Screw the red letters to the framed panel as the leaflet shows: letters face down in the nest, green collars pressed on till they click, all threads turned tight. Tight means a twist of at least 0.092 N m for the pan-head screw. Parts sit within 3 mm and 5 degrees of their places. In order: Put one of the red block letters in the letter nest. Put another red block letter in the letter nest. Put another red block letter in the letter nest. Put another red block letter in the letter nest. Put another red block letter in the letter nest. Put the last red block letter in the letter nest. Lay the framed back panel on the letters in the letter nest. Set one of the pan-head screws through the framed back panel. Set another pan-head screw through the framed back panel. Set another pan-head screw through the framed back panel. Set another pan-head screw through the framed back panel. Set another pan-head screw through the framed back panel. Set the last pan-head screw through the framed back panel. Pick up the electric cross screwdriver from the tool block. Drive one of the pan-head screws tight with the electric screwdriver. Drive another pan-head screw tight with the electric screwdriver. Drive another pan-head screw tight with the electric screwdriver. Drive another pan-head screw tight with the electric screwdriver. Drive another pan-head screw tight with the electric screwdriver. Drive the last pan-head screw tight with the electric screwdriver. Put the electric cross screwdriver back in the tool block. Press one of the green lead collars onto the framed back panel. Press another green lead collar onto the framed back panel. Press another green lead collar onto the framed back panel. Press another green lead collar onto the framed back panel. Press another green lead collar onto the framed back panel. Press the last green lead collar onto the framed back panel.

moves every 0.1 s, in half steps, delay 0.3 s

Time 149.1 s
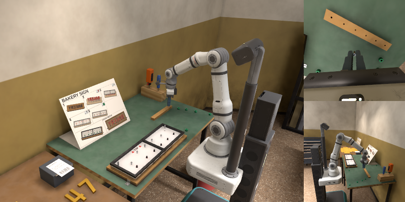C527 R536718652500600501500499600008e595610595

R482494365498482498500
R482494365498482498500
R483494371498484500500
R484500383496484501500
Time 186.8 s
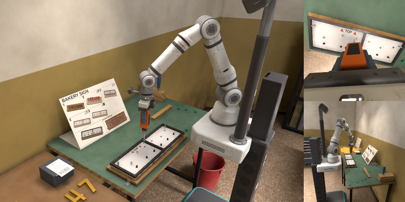C527 R497686548501600500526500597042e565567568

R490522482
R500520498
hold
hold
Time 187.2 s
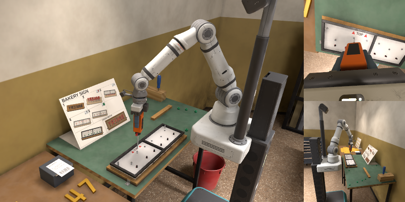C527 R491688538501600500526500597042e559571563

hold
R500500500
R502506500
R502512500
R502514500
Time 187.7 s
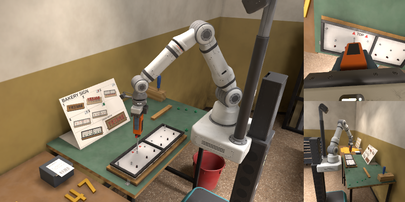C527 R491689539501600500526500597042e559571563

R500512500
R502514500
hold
R502516500500502500500
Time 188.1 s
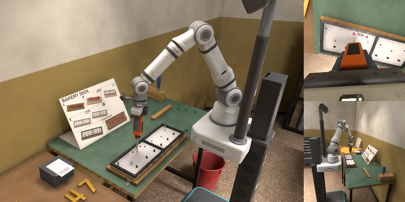C527 R491691538500600500526500597042e558572562

hold
hold
R500516500
hold
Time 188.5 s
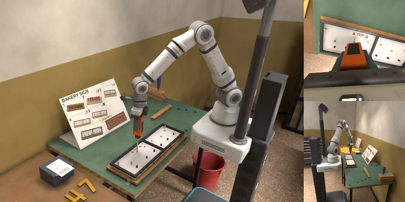C527 R491691538500600500526500596042e558572562

R500514500498502498500
R500514500
R500514500
R502516500
